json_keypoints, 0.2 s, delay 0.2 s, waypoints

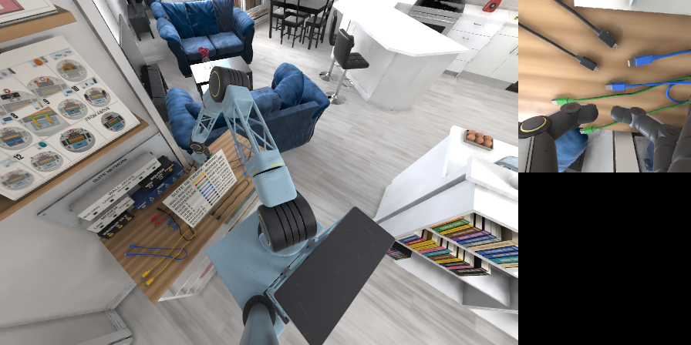R 803 -18 896, 20 1 -98, -25 97 -4, 17, tips 0 -21 158, 30 124 157, 0 19 160, -30 123 159. Base. Camera -7 156 1898, 41 -35 -84, -65 -76 0
{"arm": {"points": [779.0, -19.1, 1013.6, 807.6, -35.8, 896.8, 798.5, -0.2, 895.3], "thumb": [0.0, -21.4, 158.0], "index": [30.3, 124.3, 157.2], "middle": [0.0, 18.8, 160.4], "ring": [-30.3, 122.9, 158.7]}, "base": [0.0, 0.0, 0.000]}

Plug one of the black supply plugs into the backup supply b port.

{"arm": {"points": [758.0, 74.6, 1011.5, 797.0, 71.1, 896.6, 778.8, 103.4, 895.4], "thumb": [0.0, -21.2, 158.1], "index": [30.3, 124.1, 157.2], "middle": [0.0, 18.9, 160.3], "ring": [-30.3, 125.4, 156.2]}, "base": [0.6, 0.0, -0.001]}
